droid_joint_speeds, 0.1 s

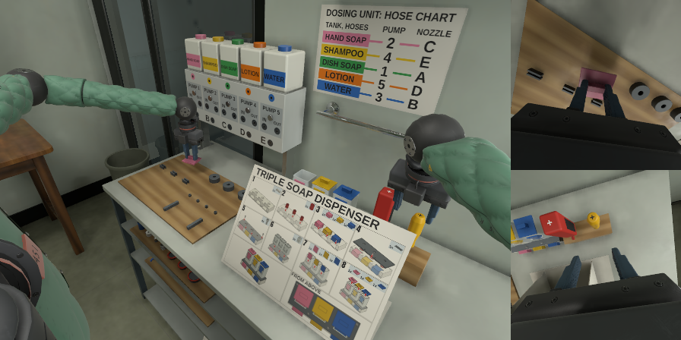R joints 91 65 -87 114 -102 80 -131, 766 -369 259, 33 1 -94, 1 -100 -1, 57. L joints 90 65 -103 99 87 -77 52, 761 471 85, 0 0 -100, 30 -95 0, 29. Torso joints 613. Base. Camera 163 -458 669, 62 58 -52, 68 -73 0

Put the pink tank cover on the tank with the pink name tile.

[-0.07, 0.01, -0.04, 0.02, -0.07, -0.08, 0.02, 0.48, -0.06, -0.32, 0.04, 0.13, -0.06, 0.00, 0.29, 0.83, 0.062, 0.000, 0.000, 0.00]
